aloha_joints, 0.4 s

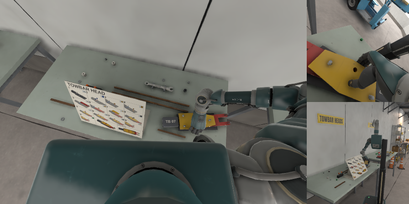R joints 70 61 -124 113 -92 69 50, 230 -259 48, 4 0 -100, -100 -1 -4, 60, tips 21 5 125, 20 80 125, 3 81 125, -12 81 121, -28 77 109. Torso joints 885. Base. Head 1 69. Camera 108 -4 731, 36 1 -93, 2 -100 0
[1.217, 1.065, -2.157, 1.972, -1.609, 1.196, 0.872, 0.63, 0.021, 0.005, 0.125, 0.020, 0.080, 0.125, 0.003, 0.081, 0.125, -0.012, 0.081, 0.121, -0.028, 0.077, 0.109, 0.885, 0.000, 0.000, 0.000, 0.023, 1.200]

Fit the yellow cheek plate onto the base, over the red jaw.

[1.217, 1.064, -2.158, 1.973, -1.618, 1.192, 0.879, 0.76, 0.017, 0.001, 0.124, 0.020, 0.089, 0.125, 0.003, 0.089, 0.125, -0.012, 0.090, 0.121, -0.027, 0.086, 0.109, 0.885, 0.000, 0.000, 0.000, 0.021, 1.199]
